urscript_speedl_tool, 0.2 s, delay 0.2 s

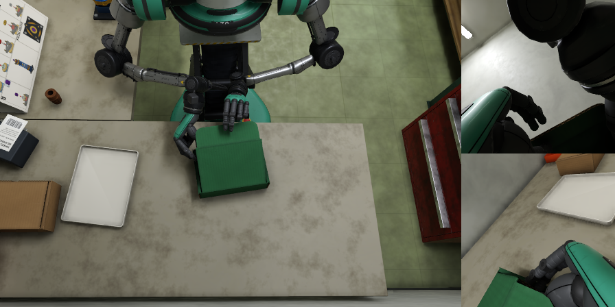R -79 1016 354, 46 51 -73, -89 26 -38, 2, tips 16 35 125, 26 52 126, 6 52 125, -10 43 56, -22 42 51. L 22 948 419, -9 14 -99, 1 99 14, 24, tips 15 -27 124, 24 -67 125, 6 -66 125, -10 -40 66, -22 -39 60. Base. Camera 1111, 3 94 34, 100 -3 0

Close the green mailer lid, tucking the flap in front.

speedl(in_tool([0.000, 0.000, 0.000, 0.00, 0.00, 0.00]), a=5) # right
rq_move(214) # right
set_thumb([-0.005, -0.028, -0.001]) # right
set_index([-0.001, 0.047, 0.000]) # right
set_middle([0.000, 0.044, 0.000]) # right
set_ring([0.001, -0.006, 0.011]) # right
set_little([-0.002, -0.005, 0.005]) # right
speedl(in_tool([0.000, 0.000, 0.000, 0.00, 0.00, 0.00]), a=5) # left
rq_move(218) # left
set_thumb([-0.004, -0.011, 0.000]) # left
set_index([0.000, 0.012, 0.000]) # left
set_middle([0.000, 0.015, 0.001]) # left
set_ring([0.000, 0.000, 0.000]) # left
set_little([0.000, 0.000, 0.000]) # left
set_base([0.000, 0.000, 0.00])
